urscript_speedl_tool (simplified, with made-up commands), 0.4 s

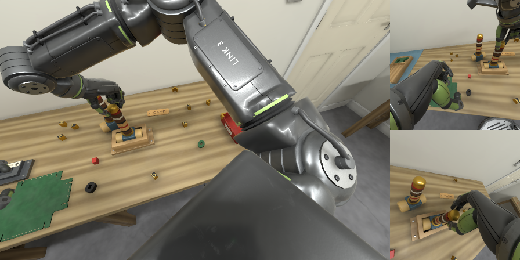R -271 344 344, 1 100 0, 40 -1 92, 32, tips 14 22 124, 24 69 125, 6 69 125, -10 43 56, -22 42 51. L -381 311 97, 29 92 26, 66 1 -75, 29, tips 16 -16 107, 16 -77 108, 6 -44 74, -10 -40 66, -21 -39 59. Base. Head -41 53. Camera 547, 0 80 60, 100 0 0

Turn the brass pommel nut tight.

right: speedl(in_tool([0.000, 0.000, 0.000, 0.00, 0.00, -0.13]), a=5)
right: rq_move(143)
right: set_thumb([-0.001, 0.000, 0.000])
right: set_index([0.000, 0.007, 0.000])
right: set_middle([0.000, 0.007, 0.000])
right: set_ring([0.000, -0.004, 0.018])
right: set_little([0.002, -0.009, 0.014])
left: speedl(in_tool([0.000, 0.000, 0.000, 0.00, 0.00, 0.00]), a=5)
left: rq_move(177)
left: set_thumb([0.000, 0.000, 0.000])
left: set_index([0.000, 0.000, 0.000])
left: set_middle([0.000, 0.000, 0.000])
left: set_ring([0.000, 0.000, 0.000])
left: set_little([0.000, 0.000, 0.000])
set_base([0.000, 0.000, 0.000])
set_head([0.00, 0.00])
